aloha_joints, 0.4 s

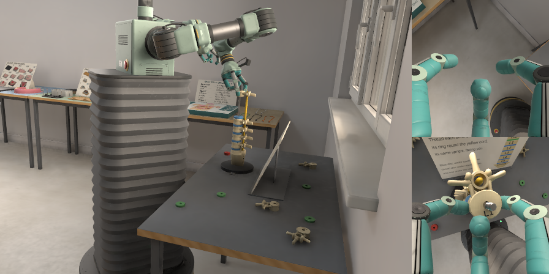R joints 108 21 -109 125 141 -126 -40, 388 -176 334, 9 -51 -86, -100 -8 -5, 37, tips 0 -25 135, 27 19 149, 18 -11 95. L joints 121 60 -109 123 100 -95 -144, 525 328 436, 57 15 -81, 49 -85 19, 48, tips 0 32 139, 38 -22 146, 18 11 95. Torso joints 447. Base. Camera -434 -1434 523, 46 85 -25, 89 -46 5
[2.105, 1.053, -1.910, 2.153, 1.737, -1.662, -2.509, 0.34, 0.000, 0.032, 0.139, 0.038, -0.022, 0.146, 0.018, 0.011, 0.095, 1.877, 0.367, -1.909, 2.175, 2.465, -2.206, -0.690, 0.26, 0.000, -0.025, 0.135, 0.027, 0.019, 0.149, 0.018, -0.011, 0.095, 0.447, 0.000, 0.000, 0.000]

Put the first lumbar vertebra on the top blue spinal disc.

[2.108, 1.051, -1.910, 2.153, 1.740, -1.664, -2.508, 0.34, 0.000, 0.032, 0.139, 0.038, -0.022, 0.146, 0.017, 0.011, 0.095, 1.753, 0.188, -2.110, 2.159, 2.296, -2.241, -0.425, 0.15, 0.000, -0.021, 0.134, 0.020, 0.010, 0.146, 0.018, -0.011, 0.095, 0.446, 0.000, 0.000, 0.000]
